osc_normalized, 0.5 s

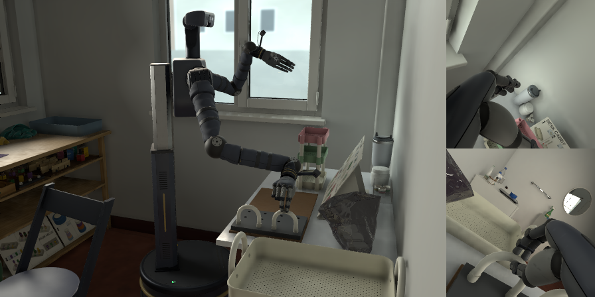R 344 -698 105, -23 -49 -84, -36 -76 54, 7, tips 17 39 123, 23 62 124, 5 61 123, -10 40 66, -21 39 60. L 539 116 584, 38 -86 -33, -84 -47 25, 96, tips 15 12 123, 21 -106 124, 4 -106 125, -13 -107 122, -28 -104 102. Base. Camera -30 -2039 690, 11 96 -25, 99 -11 0

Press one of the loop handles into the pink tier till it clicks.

[0.047, 0.098, 0.270, 0.002, 0.000, 0.120, 1.00, 0.000, 0.000, 0.000, 0.000, 0.000, 0.000, 0.000, 0.000, 0.000, 0.000, 0.000, 0.000, 0.000, 0.000, 0.000, 0.000, 0.000, 0.000, 0.000, 0.000, 0.000, -1.00, 0.000, 0.000, 0.000, 0.000, 0.000, 0.000, 0.000, 0.000, 0.000, 0.000, 0.000, 0.000, 0.000, 0.000, 0.000, 0.000, 0.000, 0.000]
